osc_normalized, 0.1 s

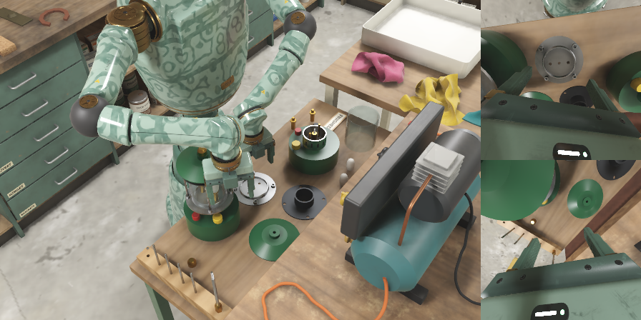R 465 -350 246, 0 1 -100, 65 76 1, 85. L 356 -139 98, 0 0 -100, 34 94 0, 106. Base. Camera 1049 -919 1209, -48 50 -72, 77 64 -6

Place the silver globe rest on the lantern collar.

[-0.003, -0.013, 0.003, 0.000, 0.000, 0.000, -0.55, 0.000, -0.007, -0.062, 0.006, 0.002, 0.003, -0.93, 0.000, 0.000, 0.000]
